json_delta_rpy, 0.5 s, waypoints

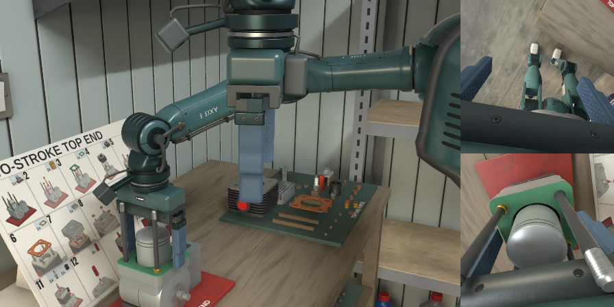R 560 -63 116, 0 -1 -100, 93 -36 0, 96. L 357 179 359, 0 0 -100, 0 -100 0, 110. Base. Camera 307 642 516, 16 -94 -29, -99 -17 0

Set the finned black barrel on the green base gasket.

{"right": {"position": {"x": -0.2, "y": 0.0, "z": 17.8}, "rotation": {"roll": 0.0, "pitch": -0.1, "yaw": 0.0}, "grip": 0.93}, "base": {"forward": -0.1, "left": -0.1, "turn_left": 0.0}}
